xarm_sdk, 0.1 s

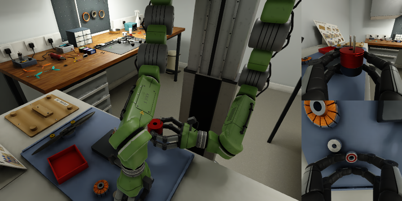R 577 20 8, 0 0 -100, -100 1 0, 22, tips 19 -19 131, 18 19 131, -18 7 131, -18 -7 130. L 369 -42 90, 29 -96 0, -96 -29 0, 50, tips 19 32 146, 18 -33 146, -18 -33 146, -18 33 145. Base. Camera 784 212 549, -69 -46 -56, -56 83 0
right.set_servo_cartesian([577.1, 19.6, 7.7, 179.9, -0.1, -90.4])
right.set_gripper_position(150)
right.move_thumb(19.1, -19.2, 130.5)
right.move_index(18.4, 19.0, 130.9)
right.move_middle(-18.4, 7.1, 130.5)
right.move_ring(-18.4, -7.1, 130.2)
left.set_servo_cartesian([369.0, -42.0, 89.7, -174.5, -89.9, -78.6])
left.set_gripper_position(336)
left.move_thumb(18.8, 32.4, 145.7)
left.move_index(18.4, -33.4, 145.7)
left.move_middle(-18.4, -33.4, 145.8)
left.move_ring(-18.4, 33.0, 145.5)
base.move(0.0, 0.0, 0.0)

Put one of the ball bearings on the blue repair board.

right.set_servo_cartesian([577.6, 19.7, 12.7, 180.2, 0.2, -91.2])
right.set_gripper_position(179)
right.move_thumb(19.1, -20.7, 130.5)
right.move_index(18.4, 22.0, 130.9)
right.move_middle(-18.4, 8.5, 130.4)
right.move_ring(-18.4, -8.5, 130.0)
left.set_servo_cartesian([368.9, -41.9, 90.2, -165.4, -89.9, -87.6])
left.set_gripper_position(239)
left.move_thumb(18.7, -7.7, 128.7)
left.move_index(17.4, 22.4, 111.9)
left.move_middle(-19.4, 22.4, 112.9)
left.move_ring(-19.4, -21.2, 118.4)
